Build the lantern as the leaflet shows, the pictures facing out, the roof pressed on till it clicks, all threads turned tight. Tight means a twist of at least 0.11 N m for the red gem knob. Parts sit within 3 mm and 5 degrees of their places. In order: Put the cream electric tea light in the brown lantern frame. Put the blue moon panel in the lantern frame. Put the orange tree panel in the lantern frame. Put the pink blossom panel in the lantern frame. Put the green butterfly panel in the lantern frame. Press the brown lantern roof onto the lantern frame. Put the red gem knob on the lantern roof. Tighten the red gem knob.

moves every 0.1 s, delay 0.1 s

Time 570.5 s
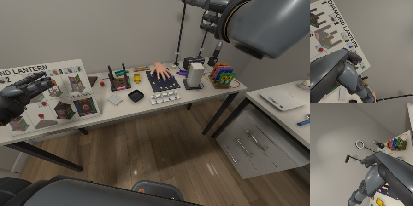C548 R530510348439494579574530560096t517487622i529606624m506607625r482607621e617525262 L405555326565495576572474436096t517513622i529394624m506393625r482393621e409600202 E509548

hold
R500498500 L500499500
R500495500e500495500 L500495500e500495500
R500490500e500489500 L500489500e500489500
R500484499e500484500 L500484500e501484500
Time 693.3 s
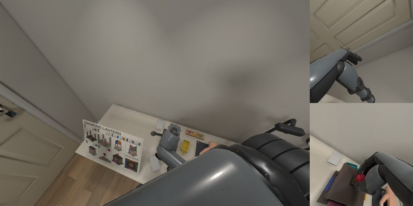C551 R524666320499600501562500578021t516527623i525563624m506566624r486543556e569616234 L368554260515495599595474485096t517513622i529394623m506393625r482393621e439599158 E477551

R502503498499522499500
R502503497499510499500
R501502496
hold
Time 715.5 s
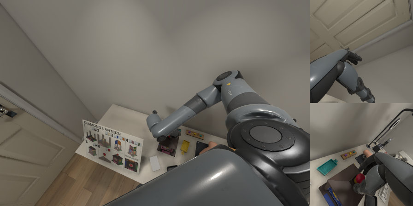C551 R525666320499600500600501503036t517520624i526573624m506573624r487540566e571567327 L368554260515495599595474485096t517513622i529394623m506393625r482393621e439599158 E477551

hold
hold
Rt500504499i500499500m500497500
Rt500506499i500496500m500495500
Rt500505500
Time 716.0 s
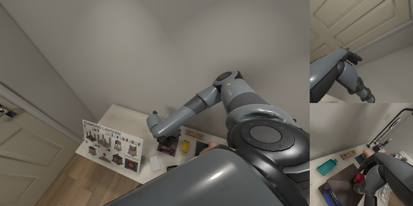C551 R525666320499600500600501503033t517522623i526573624m506571624r487540566e570568327 L368553260515495599595474485096t517513622i529394623m506393625r482393621e439599158 E477551

Ri500496500m500495500
Rt500498500i500496500m500495500
Rm500495500
Ri500497501m500501500
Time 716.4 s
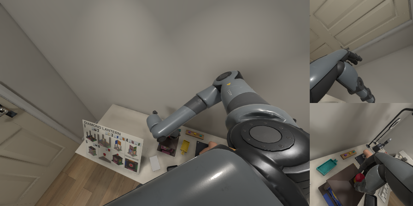C551 R525666320499600500600501503026t517524624i525567624m506566625r487540566e570567327 L368553260515495599595474485096t517513622i529394623m506393625r482393621e439599158 E477551

R500500500i500497500
Ri500496500
Ri500499500m500499500
Rt501508499i500496499m500495499r500500499
Rt501516497i499492498m500491497r500500497
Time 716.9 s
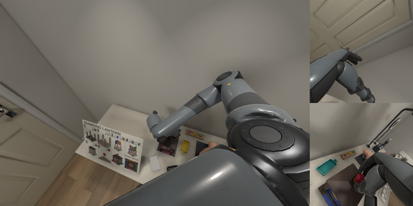C551 R525666320499600500600501503025t517524623i525565625m506566625r487540566e570567327 L368553260515495599595474485096t517513622i529394623m506393625r482393621e439599158 E477551

Rt501517496i499491497m500491497
Rt501512497i499493498m500494497r500500497
R500500500500501500500t501514497i499491498m500492498r500500497
R500501500500508500500
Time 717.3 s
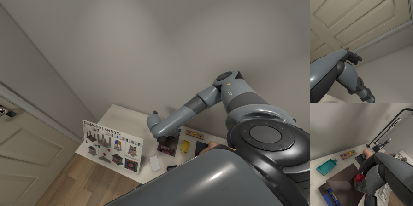C551 R525666320499600500600501502022t517526623i525564625m506565624r487540562e570567327 L368553260515495599595474485096t517513622i529394623m506393625r482393621e439599158 E477551

R501502499500518500500m500492497r500500497
R501504498500534500500t502516496i499491497m500491497
R502505498499548500500t502518495i499490497m500491496r500501497
R502505497499555500500t502520494i499489496m500490496
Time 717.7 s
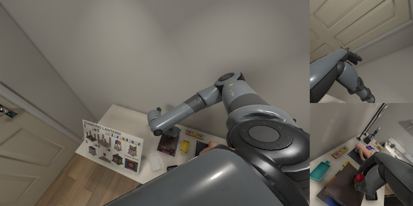C551 R525667320500600501590501457022t516526623i525563625m506564624r487540559e573569326 L368554260515495599595474485096t517513622i529394623m506393625r482393621e439599159 E477551

R502505496500556500500r500501498e518499492
R502504495500556500500i499490497m500491497r500501499e522497490
R501504495499557500500t503521494r500501499e526496487
R500504495499556500500e528494485
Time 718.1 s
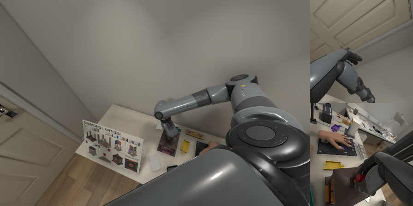C551 R525667319500600501529501404021t516525623i525562624m506563624r487542557e583567321 L368554260515495599595474485096t517513622i529394623m506393625r482393621e439599158 E477551

R500504494499556500500e530492482
R500504494500556501500e531488480
R499504494500556501500
R499504495499557500500
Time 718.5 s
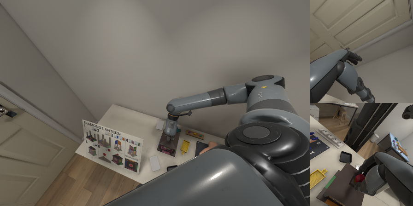C551 R524667318500600502450502414021t516524623i525561624m506563624r487542557e596561313 L368553260515495599595474485096t517513622i529394623m506393625r482393621e439599158 E477551

R499504495499554500500
R499504495499543501500
R499504495499529501500
R499504495499515500500
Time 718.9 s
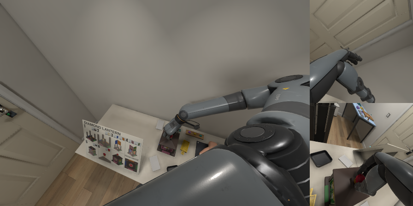C551 R524667318500600501408501460021t515524623i525561624m506563624r487542557e603556306 L368553260515495599595474485096t517513622i529394623m506393625r482393621e438599158 E477551

hold
hold
hold
hold
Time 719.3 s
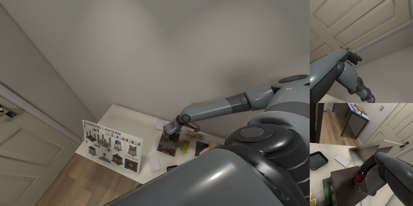C551 R524667318501600501407501464021t515524623i525561624m506563624r487542557e604555305 L368553260515495599595474485096t517513622i529394623m506393625r482393621e438599158 E477551

Rt504517496i500495498m500495498
Rt501506499i500498499m500498499
Rt500499500i500501500m500501500
Rt500499500i500501500m500501500
Rt500499500i500503500m500502500
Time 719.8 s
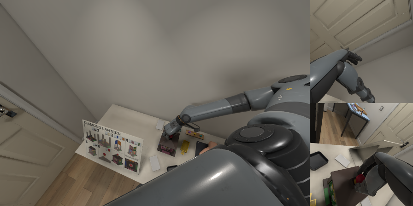C551 R524667318501600500407501464025t515522623i525562624m506564624r487542557e604556306 L368553260515495599595474485096t517513622i529394623m506393625r482393621e439599158 E477551

Rt501499500i500503500m500502500
Rt501496500i501508501m500507501r500499502
Rt502497500i501508501m500507501r500499505
Ri501507500r500499505
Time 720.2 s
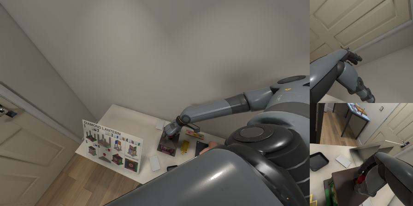C551 R524668317500600500407500464033t515519623i525568624m506569624r487542558e604556306 L368553260515495599595474485096t517513622i529394623m506393625r482393621e438599158 E477551

Rt501501500i500504500m500503500r500499506
R501500501500499500500t500503500r500499505
R502499503500492500500t500503500
R502497505500482500500r500500502
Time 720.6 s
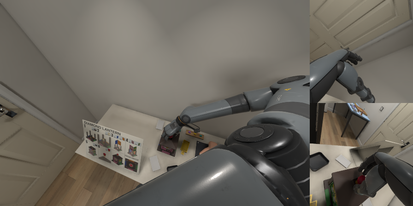C551 R524668317501600500407501462037t516519623i526573625m506573625r487540565e603556306 L368553260515495599595474485096t517513622i529394623m506393625r482393621e438599158 E477551

R501496505500465500500e485509515
R501497502499451500500e478513521
R501498502499445500500
R501499501499443500500
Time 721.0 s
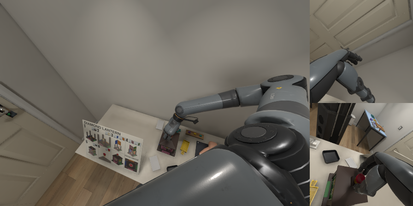C551 R525666319500600500442500418036t516521623i526573625m506573625r487540566e595561313 L368553260515495599595474485096t517513622i529394623m506393625r482393621e438599158 E477551

R501500501500443499500
R501500502500443499500e468512520
R500500502500443499500
R500500503500443499500
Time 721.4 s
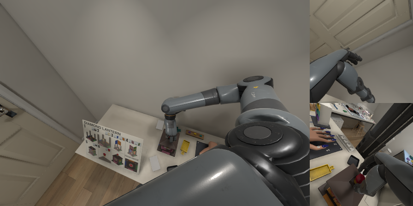C551 R525666319499600500523500403036t516521623i526573625m506573625r487540566e583567321 L368553260515495599595474485096t517513622i529394623m506393625r482393621e438599158 E477551

R500500502500442499500e473504513
R499500502500444499500
R499500502501457499500
R499500500501471500500
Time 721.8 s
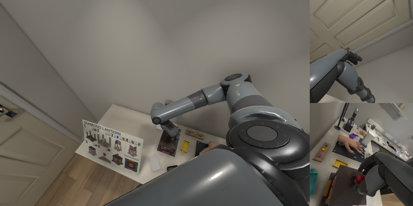C551 R525666320500600499586500450036t516521623i526573625m506573625r487540566e574569325 L368553260515495599595474485096t517513622i529394623m506393625r482393621e439599158 E477551

R500500500501485500500
hold
R500500500
hold
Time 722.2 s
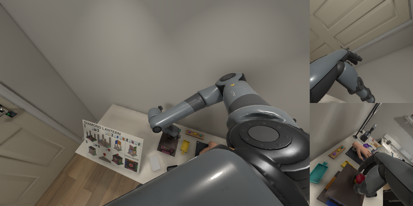C551 R525666320500600500594500467036t516521623i526573625m506573625r487540566e572569326 L368553260515495599595474485096t517513622i529394623m506393625r482393621e438599158 E477551

hold
R499500498
R499501497
hold
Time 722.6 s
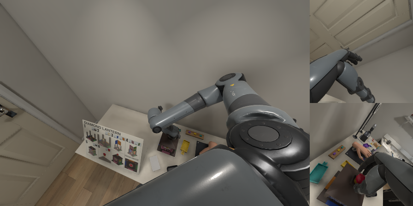C551 R525666320500600500594500467036t516521623i526573625m506573625r487540566e572569326 L368553260515495599595474485096t517513622i529394623m506393625r482393621e439599158 E477551

R500500499
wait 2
Rt500502500i500498500m500497500
Rt500504500i500495500m500495500
Rt500504500m500495500
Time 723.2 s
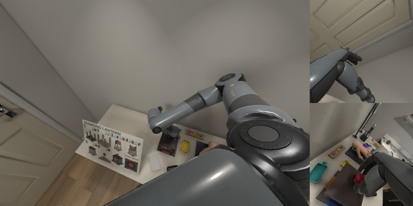C551 R525666319500600500594500467034t517521623i526572625m506572625r487540566e572569326 L368553260515495599595474485096t517513622i529394623m506393625r482393621e439599158 E477551

Rt500504500i500495500m500495500
Rt500504500i500495500m500495500
Rt500499500i500495500m500495500
Rt501500500i500499500m500499500
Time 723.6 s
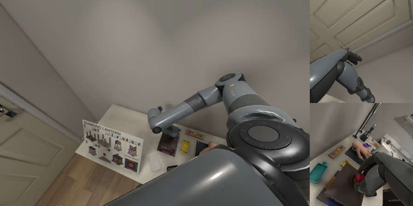C551 R525666319500600500594500467025t516525624i525566625m506566625r487540566e572569326 L368553260515495599595474485096t517513622i529394623m506393625r482393621e439599158 E477551

Rt501508498i500497499m500496498r500500499
Rt502517496i500494498m500493497r500500497
Rt502522494i499491497m500490496
R500500500500501500500r500500497
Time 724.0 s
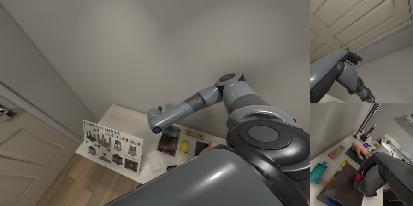C551 R525666319500600500594500467022t517526623i525565624m506565625r487540564e572569326 L368553260515495599595474485096t517513622i529394623m506393625r482393621e439599158 E477551

R501501500500508500500i499490497m500489496r500500497
R501503499500518500500
R501504499500533500500r500500497
R501505498500545500500
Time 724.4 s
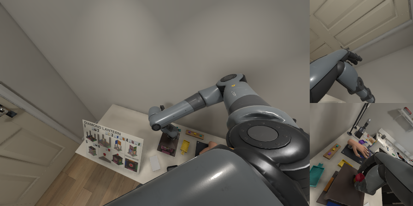C551 R525667320500600501582500443022t517527623i525565624m506565625r487540561e575569325 L368554260515495599595474485096t517513622i529394623m506393625r482393621e439599159 E477551

R501505498500551501500r500501497e519497492
R501505497500552501500
R501505497500552500500
R501505496499552500500t501520494r500501499
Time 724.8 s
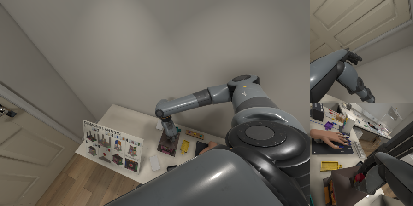C551 R525667319500600501521501402021t517526623i525564624m506564624r487541558e584567321 L368554260515495599595474485096t517513622i529394623m506393625r482393621e439599158 E477551

R500505497499552501500
R500505497500552501500e528487482
R499505497500552500500
R499505497500552500500i499493498m500492497r500501499
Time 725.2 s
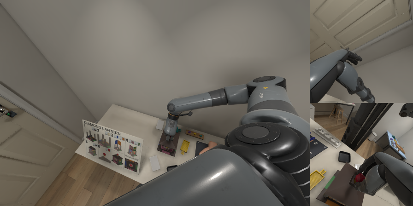C551 R524667319500600501447501415022t516525623i525563624m506564624r487542557e596562313 L368553260515495599595474485096t517513622i529394623m506393625r482393621e438599159 E477551

R499505497500552500500
R499505498500550500500
R499505498500541501500
R499505498500528501500
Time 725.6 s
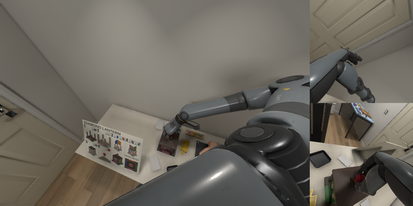C551 R524667319501600501405501469022t515525623i525563624m506564624r486543556e604556305 L368553260515495599595474485096t517513622i529394623m506393625r482393621e438599159 E477551

R499504498499515501500
hold
Rt504522494
hold
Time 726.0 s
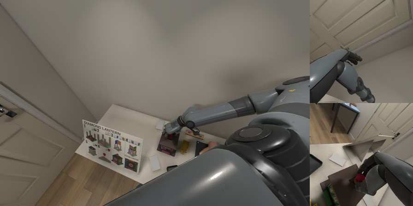C551 R524667319500600500402500482022t515525623i525563624m506564624r486543556e605555303 L368553260515495599595474485096t517513622i529394623m506393625r482393621e438599158 E477551

Rt503516496i500495499m500493498
Rt501506499i500498499m500498499
Rt500499500i500501500m500501500
Rt500499500
Rt500499500i500502500m500502500
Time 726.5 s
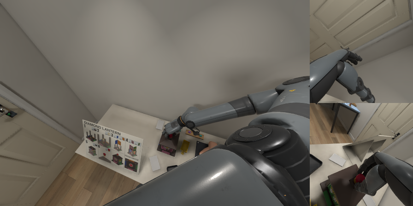C551 R524667318500600500402500482025t515523623i525564624m506565624r486543556e605555303 L368553260515495599595474485096t517513622i529394623m506393625r482393621e438599158 E477551

Rt500499500i500503500m500503500
Rt500497500i501506500m500507500r500499502
Rt501496500i501507501r500499505
Rt502497500r500499505
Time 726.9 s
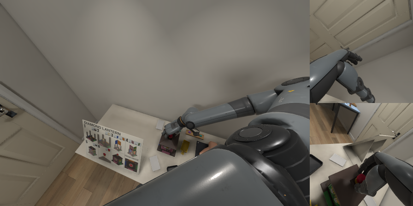C551 R524668318500600500402500482032t515521623i525568624m506570624r487542557e605556303 L368553260515495599595474485096t517513622i529394623m506393625r482393621e438599158 E477551

Rt502500500r500499505
R500500500500499500500i500501500r500499505
R501499501500492500500t500502500i500501500r500499504
R502498502500482500500r500499503
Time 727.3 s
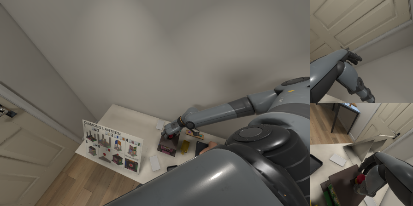C551 R524668318500600500402500480036t517520623i526572625m506573624r487541564e605555304 L368553260515495599595474485096t517513622i529394623m506393625r482393621e438599158 E477551

R501497502500469500500
R500497500499457500500e484511517
R500497500499452500500
R500498501499451500500
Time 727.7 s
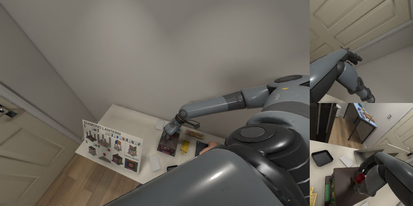C551 R524667318500600500424500435035t517521623i526573625m506573624r487540566e599559310 L368553260515495599595474485096t517513622i529394623m506393625r482393621e438599158 E477551

R501499501499452499500e474514521
R501500501500451499500
R501500501500451499500
R500500501500451499500
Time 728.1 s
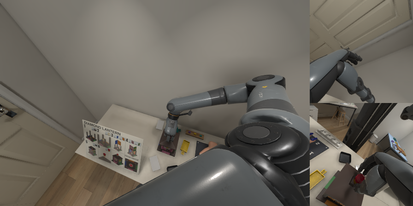C551 R525666319499600500486500401035t516521623i526573625m506573624r487540566e588565318 L368553260515495599595474485096t517513622i529394623m506393625r482393621e438599158 E477551

R500500502500451499500e473508515
R500500502500453499500
R500500501500462499500
R500500501501473500500
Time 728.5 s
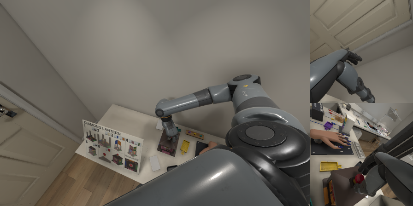C551 R525666319500600499552500415035t516521623i526573625m506573624r487540566e579568323 L368553260515495599595474485096t517513622i529394623m506393625r482393621e439599158 E477551

R500500501501486500500
hold
hold
R500500500500500500500
